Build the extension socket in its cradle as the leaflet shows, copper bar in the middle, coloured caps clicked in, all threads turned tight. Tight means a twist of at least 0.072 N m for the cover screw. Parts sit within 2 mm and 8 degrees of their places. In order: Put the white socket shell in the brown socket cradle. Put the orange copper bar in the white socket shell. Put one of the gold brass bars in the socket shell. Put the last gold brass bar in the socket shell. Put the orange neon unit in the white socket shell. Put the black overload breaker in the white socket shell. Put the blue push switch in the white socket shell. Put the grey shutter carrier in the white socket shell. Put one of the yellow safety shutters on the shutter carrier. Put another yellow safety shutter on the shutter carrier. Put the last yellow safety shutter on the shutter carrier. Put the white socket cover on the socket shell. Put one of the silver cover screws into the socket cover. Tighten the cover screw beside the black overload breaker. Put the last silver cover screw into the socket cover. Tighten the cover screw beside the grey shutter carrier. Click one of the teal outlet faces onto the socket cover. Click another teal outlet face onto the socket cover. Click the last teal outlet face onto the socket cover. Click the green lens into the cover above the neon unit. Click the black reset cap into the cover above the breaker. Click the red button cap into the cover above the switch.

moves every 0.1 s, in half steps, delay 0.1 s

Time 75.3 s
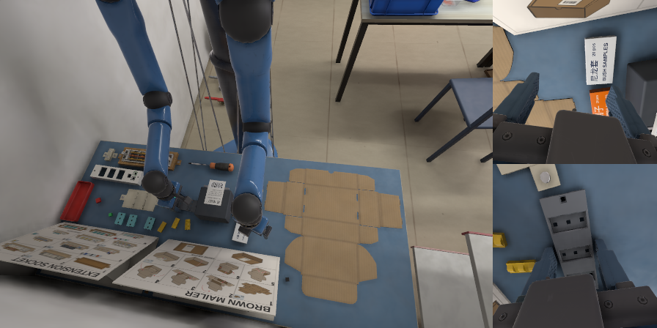C563 R408730322500600500523500597055e400664401 L483706292500600500413500550094e490669369

hold
R500500500500500500495
hold
R500498500500500500495
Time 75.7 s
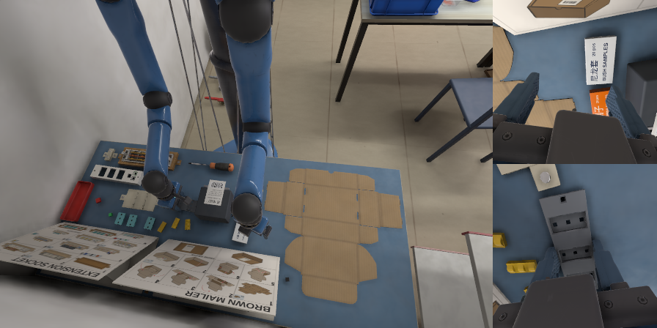C563 R408729322500600500523500597048e400664401 L483706292500600500413500550094e490669369

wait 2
R501496502
R499482502
R496466507
R483454521500498500500
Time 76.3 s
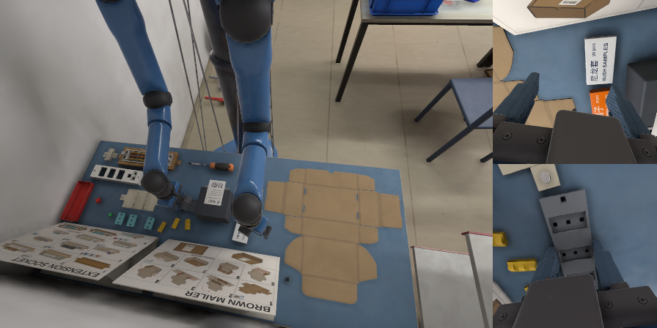C563 R408727322500600500523500597048e400665402 L483706292500600500413500550094e490669369

R468448537
R452452554
R439464568500498500500
R433478575
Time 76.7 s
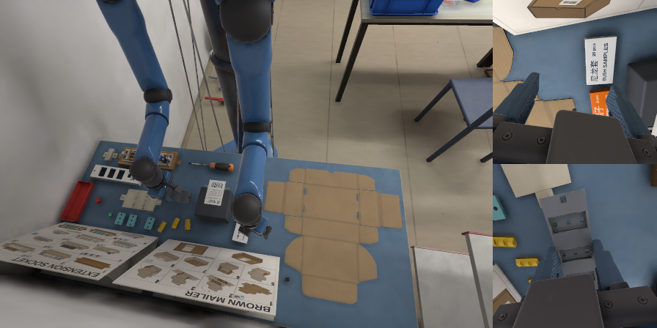C563 R399716331500600499522500598048e397668413 L483706292500600500413500550094e490669368

R432490580
R430498580502498501500
R430502578
R430502578501498502500
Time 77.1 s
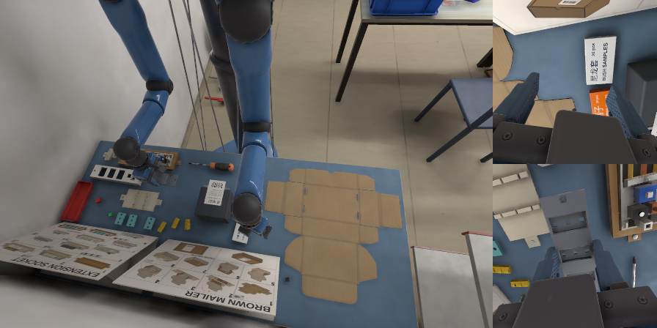C563 R384714348501600500520500598048e397669428 L483706292500600500413500550094e490669368

R430500578
R430500578501498502500
R432502578
R441504567502498501500
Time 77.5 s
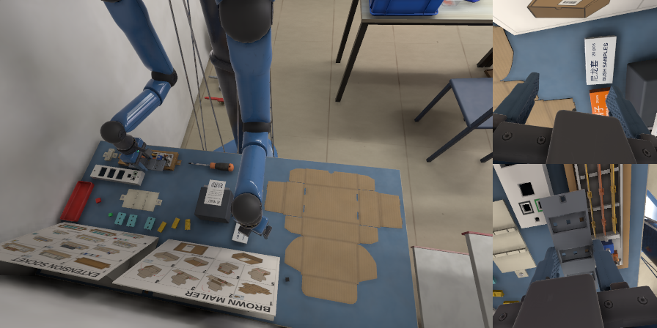C563 R369714365500600499519501598048e401669439 L483706292500600500413500550094e490669368

R452508552
R468514535501498502500
R483518521
R492512508
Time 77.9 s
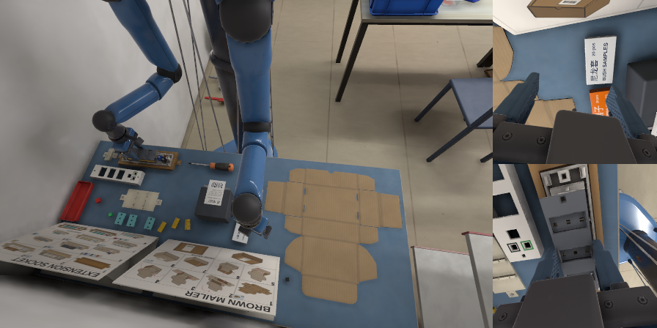C563 R360716376500600500517500598048e405668441 L483706292500600500413500550094e490669369

hold
hold
hold
R500510500
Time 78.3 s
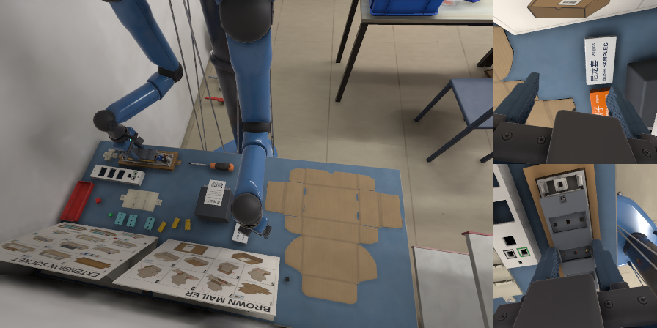C563 R360718376499600500517500598048e405668441 L483706292500600500413500550094e490669369

R500518500
R500520500
R500516500
R500512500
